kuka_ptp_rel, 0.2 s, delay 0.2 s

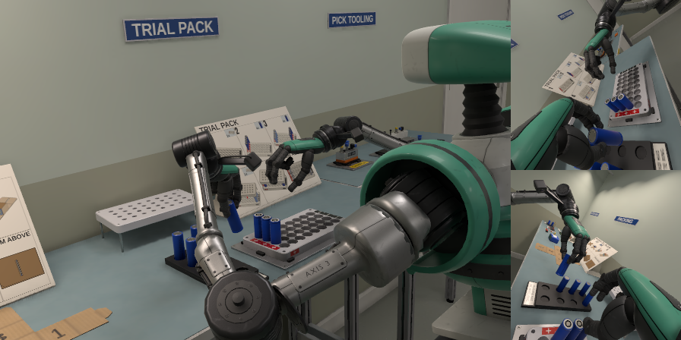R joints 67 38 -47 110 82 -50 -4, 509 38 174, 13 50 -86, 42 75 51, 34, tips 15 22 124, 24 72 125, 6 71 125, -10 41 64, -22 40 58. L joints 45 63 -12 114 97 -74 -26, 491 225 170, 18 -17 -97, -49 84 -24, 19, tips 15 -31 124, 24 -65 125, 6 -64 125, -10 -41 57, -21 -40 52. Torso joints 208. Base. Camera -276 846 529, 71 -65 -27, -69 -72 -6

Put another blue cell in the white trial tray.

R: PTP_REL {A1 -6.28, A2 1.89, A3 3.41, A4 3.24, A5 -3.33, A6 7.56, A7 10.26}
R: GRIP(34.2)
R: SET_ring({ring_x 0.0, ring_y -1.0, ring_z 0.8})
R: SET_little({little_x -0.4, little_y -1.2, little_z 1.0})
L: PTP_REL {A1 -3.64, A2 -2.46, A3 2.13, A4 0.39, A5 1.93, A6 5.42, A7 6.40}
L: GRIP(3.9)
